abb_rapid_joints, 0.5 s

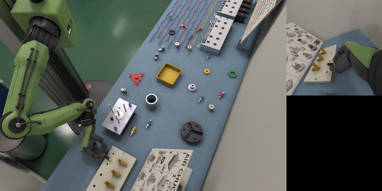R joints -48 82 130 -102 -158, 316 -530 34, 70 -47 -53, -56 -83 0, 9, tips 15 29 124, 15 64 126, 7 43 74, -10 40 66. Torso joints 644. Base. Camera 554 -722 933, -8 47 -88, 100 6 -5
MoveAbsJ [-47.7,82.4,130.2,-102.3,-158.0], vmax, fine, tool0;
g_MoveTo 9.3;
Set_thumb [14.8,29.3,124.1];
Set_index [15.1,64.0,125.6];
Set_middle [6.6,43.2,73.9];
Set_ring [-10.1,40.3,66.1];
Set_torso [644.2];
Set_base [0.0,0.0,0.0];

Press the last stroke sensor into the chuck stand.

MoveAbsJ [-47.6,82.3,130.1,-102.3,-158.1], vmax, fine, tool0;
g_MoveTo 9.7;
Set_thumb [14.6,28.9,124.5];
Set_index [14.9,64.4,125.7];
Set_middle [6.5,43.2,73.1];
Set_ring [-10.1,40.3,66.2];
Set_torso [634.6];
